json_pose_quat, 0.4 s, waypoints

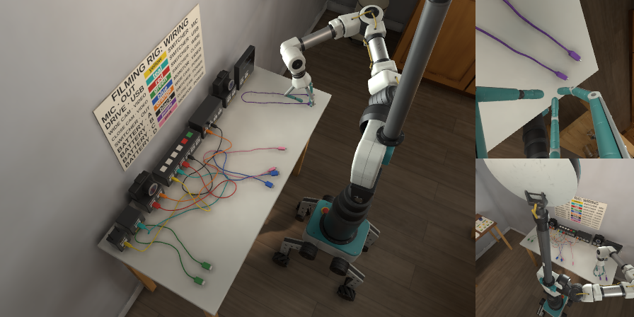R 373 -309 55, -33 -17 -93, -83 -41 37, 24, tips 0 -29 167, 12 6 200, -11 7 200. Base. Camera 146 858 1367, 25 -47 -85, -88 -47 0
{"arm": {"position": [0.373, -0.309, 0.055], "rotation": [0.161, 0.834, -0.518, -0.100], "gripper": 0.024, "thumb": [0.000, -0.029, 0.167], "index": [0.012, 0.006, 0.200], "middle": [-0.011, 0.007, 0.200]}, "base": [0.000, 0.000, 0.000]}

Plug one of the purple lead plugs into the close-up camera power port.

{"arm": {"position": [0.398, -0.339, 0.015], "rotation": [0.159, 0.825, -0.532, -0.104]}}
